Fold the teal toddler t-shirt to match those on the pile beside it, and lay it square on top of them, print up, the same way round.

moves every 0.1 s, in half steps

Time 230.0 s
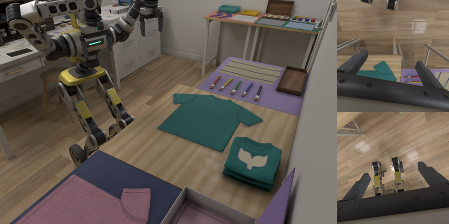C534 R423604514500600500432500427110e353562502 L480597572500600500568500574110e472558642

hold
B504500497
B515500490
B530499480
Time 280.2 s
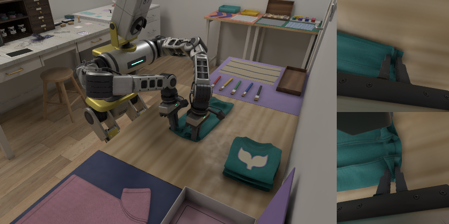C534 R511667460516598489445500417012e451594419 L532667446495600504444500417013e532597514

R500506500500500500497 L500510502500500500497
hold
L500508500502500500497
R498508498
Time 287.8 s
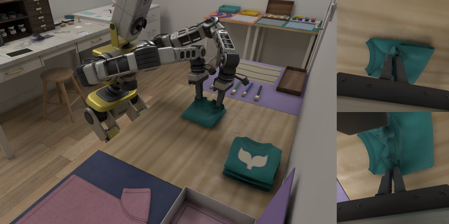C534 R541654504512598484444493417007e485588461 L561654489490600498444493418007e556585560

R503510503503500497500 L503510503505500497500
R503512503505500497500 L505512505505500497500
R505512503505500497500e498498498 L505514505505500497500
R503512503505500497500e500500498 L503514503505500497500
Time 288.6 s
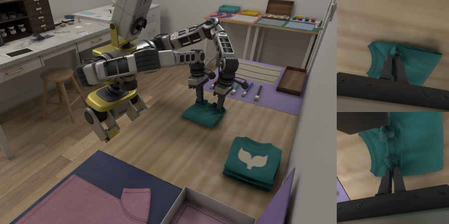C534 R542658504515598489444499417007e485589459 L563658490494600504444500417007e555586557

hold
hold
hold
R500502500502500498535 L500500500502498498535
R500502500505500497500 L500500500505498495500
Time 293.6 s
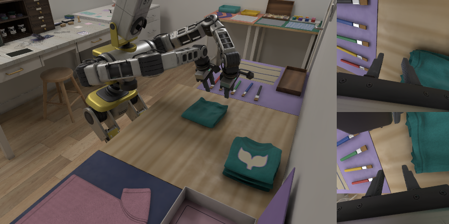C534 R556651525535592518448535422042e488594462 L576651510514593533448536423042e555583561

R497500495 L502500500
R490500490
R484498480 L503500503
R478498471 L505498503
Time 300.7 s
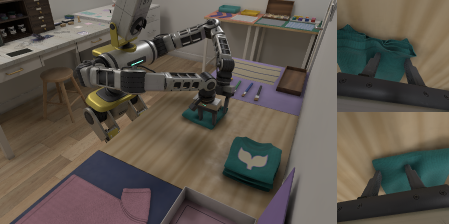C534 R547665472512598515417502555054e475599437 L562666495489595472583493445054e559592578

R502506500
R502506500
hold
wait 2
R500506500500500500497 L498508500500500500497
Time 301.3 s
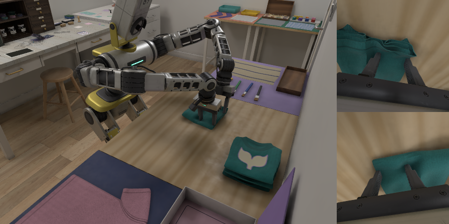C534 R547666472512598515417502555054e475599437 L562666495489595472583493445054e559592578

L498508500500500500497
R500506500500500500497 L500510500500500500497
R502506500498500500497
R502508498498500500497 L500508500500500500497
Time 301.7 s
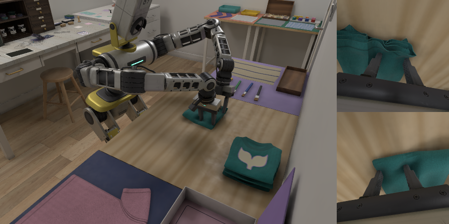C534 R547666472513598514417503555049e475599437 L562666495490595471583493445049e559592578

R500508500500500498497
R500506500500500498497 L500510500500500498497
R500506498498500500497
R500508498498500500497 L500510500500500500497
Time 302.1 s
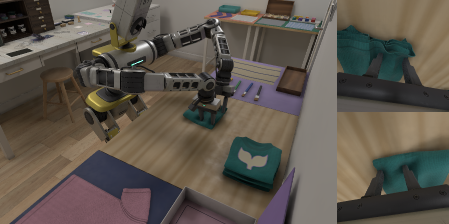C534 R547666472514598514417504555044e475599437 L562666495491595471583492445045e558591578

R500508498498500500497
R500508498498500500497 L500508502500500500497
R502510500500500500497 L500510502
R502508498500500500497 L502510500500500500497
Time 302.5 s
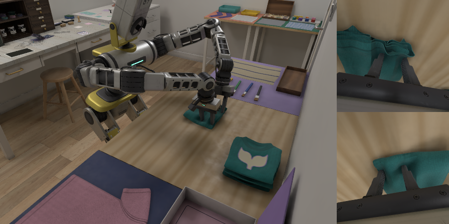C534 R547666472515598513417505555039e475599437 L562666495491595471583491445040e558591579

R500508498498500500497
R500510498498500500497 L500510500502500500497
R500510498500500500497
L500510502500500500497
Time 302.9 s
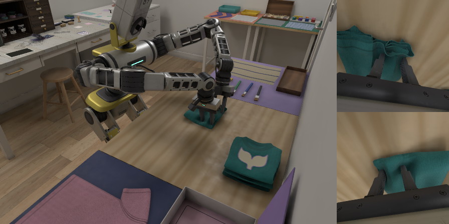C534 R547666472515598513417505555035e475599437 L562666495491595471583491445036e558591578

R500510498500500500497
L502512502502500500497
R500510498500500500497 L502512502502500500500
L500510502500500500497
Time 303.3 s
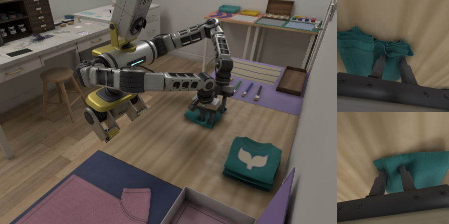C534 R547666472515598513417505555032e474599436 L562666495491595470583491445032e558591579

R500510498498500502497
L500512502502500500497
R502510498500500500497
L500512502502500500497
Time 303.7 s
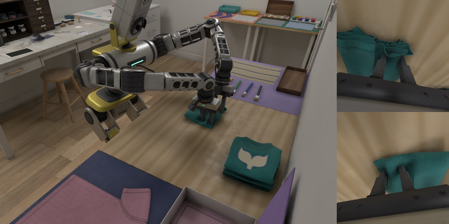C534 R547666472515598513417506555029e475599437 L562666495492595470583490445029e558591579

R500510498500500500497
L500510502502500500497
R500510498500500502497
L500512502502500502497
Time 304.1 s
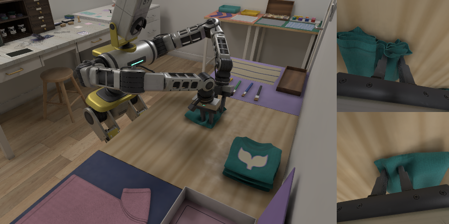C534 R548666472515598513417505555026e475599437 L562666495492595470583489445025e558591579

R500510498498500500497
L500510502502500500497
R500510498500500500497
L500512502502500502497
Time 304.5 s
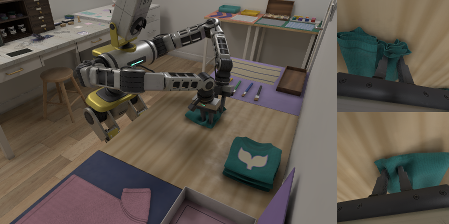C534 R548666472516598513417506555024e474599437 L562666494492595470583489445023e558591579

R500510498500500502497
R500510498500500502497 L499512504502500502497
R500510498500500502497 L500512502502500500500
L500512502502500500497
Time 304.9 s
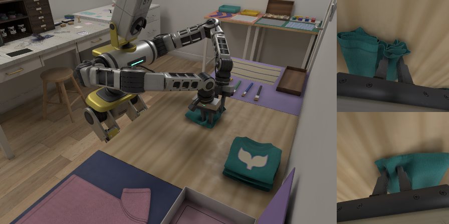C534 R548666472515598513417505555022e475599437 L562666494492595470583489445021e558591579

R500510500500500500497 L499512504502500500497
L499512504502500502497
R500510498500500500497 L500512502502500502497
R500510498500500502497 L500512502502500500497
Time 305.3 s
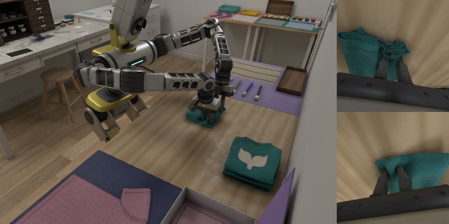C534 R548666472516598513417506555021e474599437 L562666494492595469583489445019e558592579

R498510498500500502497 L500512502504500501497
R500510498500500502497 L499512504503500503497
R500510498500500500497 L499512504502500502497
R500510500498500500497 L499512504502500502497
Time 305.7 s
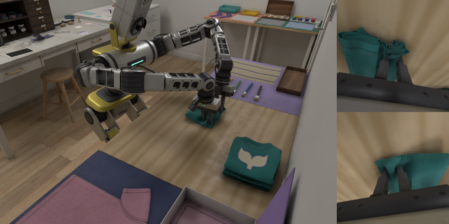C534 R548666472515598513417506555020e475599437 L562666494492595470583489445018e558591579

R500510498498500502497 L498512502502500500497
R500510498500500502497 L500512502502500500497
R498510498500500500497 L499512504502500502497
R498510498500500500497 L499512504503500503497
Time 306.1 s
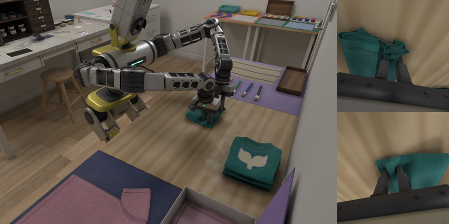C534 R548666472516598513417506555019e474599437 L562666494492595469583489445017e558592579

R500510498500500502497 L500512502504500501497
R500510498500500502497 L500512502502500500497
R500510498500500502497 L497512503502500502497
R500510498500500500497 L499512504502500502497
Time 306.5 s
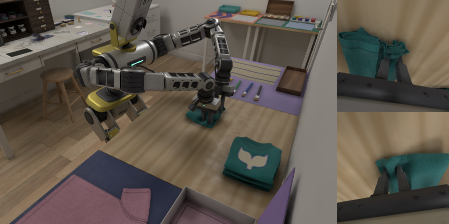C534 R548666472515598513417506555019e475599437 L562666494492595469583489445017e558591579

R500510498500500500497 L500512502502500502497
R498510498500500502497 L500512502502500500497
R500510498500500502497 L499512504504500501497
R500510498 L497512503503500503497
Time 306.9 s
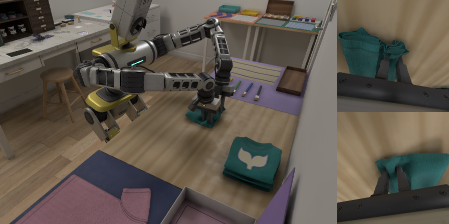C534 R548666472515598513417506555019e475599437 L562666495492595470583489445016e558591579

R500510498500500502497 L500512502502500502497
L500512502502500500497
R498510500500500500494 L499512504502500500494
L499510504
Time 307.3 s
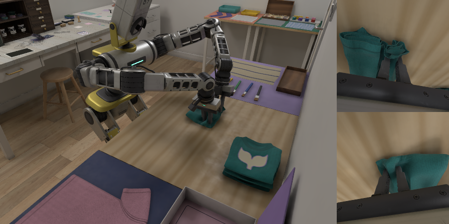C534 R548666472515598514417506555016e474599437 L562666494493595469583489445014e558591579

R500512498498500502494 L500512502503500503495
L500512502
R500510498 L500510502502500502496
hold
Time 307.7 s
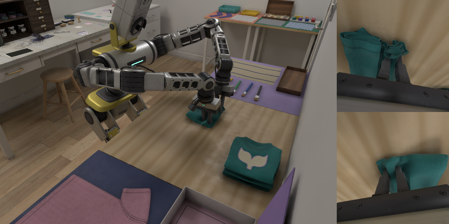C534 R548666472515598513417506555015e475599437 L562666494492595470583490445013e558591579

R500510498500500500495 L500512502502500500504
R498510498500500500504
hold
R500510498500500502504
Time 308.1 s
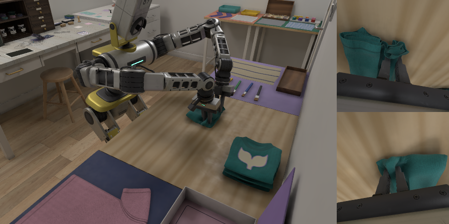C534 R548666473516598513417506555014e474599437 L562666494492595470583489445013e558591579

hold
hold
hold
R500506498 L499506504
R498500498 L497500503
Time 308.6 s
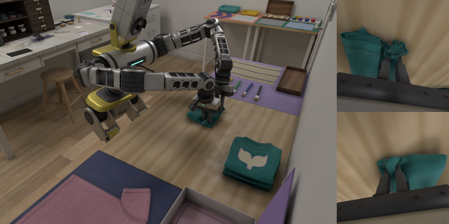C534 R548666472515598513417506555013e475599437 L562666495492595470583490445012e558591579

R498494498500500500504 L498494502
R498488500 L498488502
R498482500498500500504 L498480502500500500500
R498474500 L500474502498500498500
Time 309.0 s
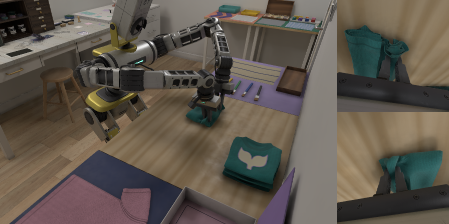C534 R547663473516598512416506555012e474597437 L561663495492595470583490445012e558590580

R498468500498500498500 L500468502
R498464500498500498500 L500466500498500498500
R498464498497500495500 L500464498497500495500
R501462496497500495500 L500462498497500495500
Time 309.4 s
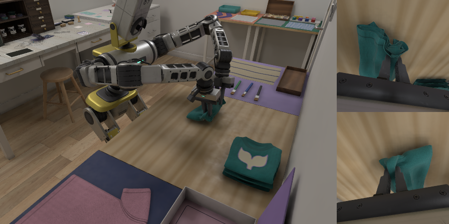C534 R547655472518598511417510554012e472593436 L561655495495595468583486446012e557588582

R501462494497500495500 L501460494497500495500
R502460490495498493500 L502462490495498493500
R503464488495498493500 L501464488495498493500
R503464486495498493500 L501464488495498493500
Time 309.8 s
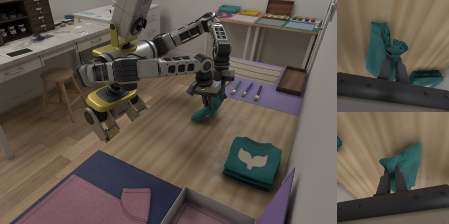C534 R547646470523597508417515553011e470589436 L562646493500594465583481447012e555584583

R503468484493498492500 L503466486494498490500
R501468484494500490500 L503470484494500490500
R503470478494500490500 L502472480494500490500
R504472472494498490500 L503472474494498490500e491478486
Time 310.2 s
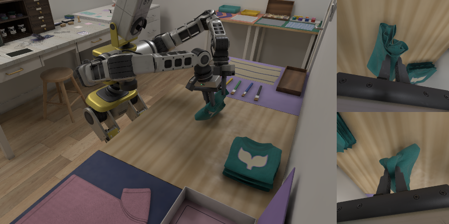C534 R548639466530595504418524552011e466585435 L562639489507592461581472449012e554581582

R504474470494498490500 L504472470494498490500
R505476468494500490500 L505474468494498490500
R505478466494500490500 L505478468494498489500
R505480466492498488500 L505480468492500488500
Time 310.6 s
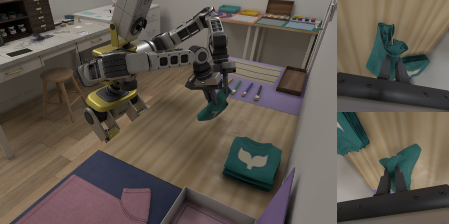C534 R549634460536593500419531550011e463583432 L563635483513590458580465451012e552577577

R505484466492498488500e480488490 L505482466492500490500
R505486466494498490500 L505486468494498490504
R505486466494498490500 L505488466494498489500
R506486464494500490500 L505488466494498489500
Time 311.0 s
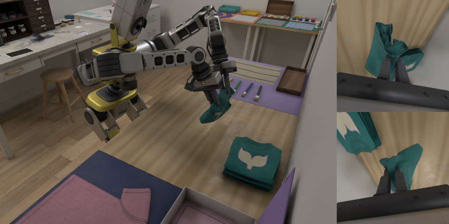C534 R550630451544590496422541547011e459582430 L564631474522586453577455454012e551574572

R506488464494500490500 L505488466494498490500
R506488464494498490500 L506488464494500490500
R506490462494498490500 L506490464494500490500
R506492462494498489504 L503492466494498490500
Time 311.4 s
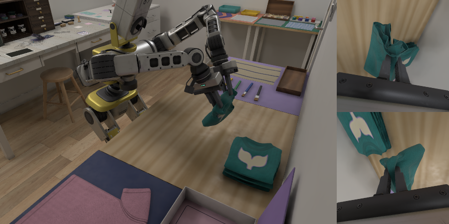C534 R552628443551586492424549544011e455582427 L565628466528582449574448456012e549573566

R505494468494500490500 L505494468494498490500
R504496472495500493500 L504496472496498491500
R505496477495500493500 L503498478495500493500
R502498480 L502498482497500495500
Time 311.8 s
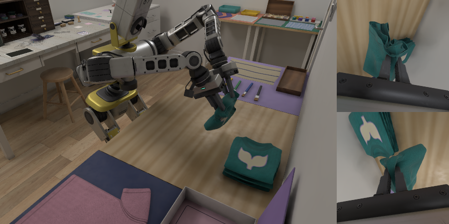C534 R553627437555583489427554542011e452583425 L566628460533578447571442459012e548572561

R503500488498500498500 L502498490
R501500494498500498500 L501500494498500498500
hold
hold
